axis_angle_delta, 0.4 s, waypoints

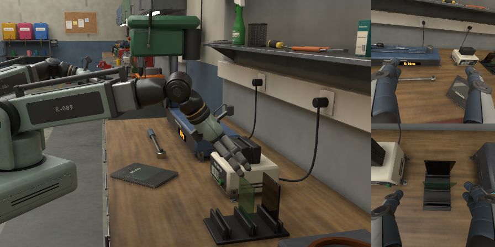R 338 -668 195, 43 -38 -82, -65 -76 2, 122, tips 0 -70 145, 12 69 147, -12 69 147. L 613 7 316, 57 -77 -29, -79 -61 6, 126, tips 0 75 145, 12 -74 147, -12 -74 147. Camera -502 -1063 520, 82 52 -24, 54 -84 0

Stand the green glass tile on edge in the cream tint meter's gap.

right position: -0.8 -1.9 -4.3; rotation: -0.52 -0.73 -0.44 9.8; gripper: 12.2; thumb: 0.0 0.0 0.0; index: 0.0 0.0 0.0; middle: 0.0 0.0 0.0
left position: 0.0 0.0 0.0
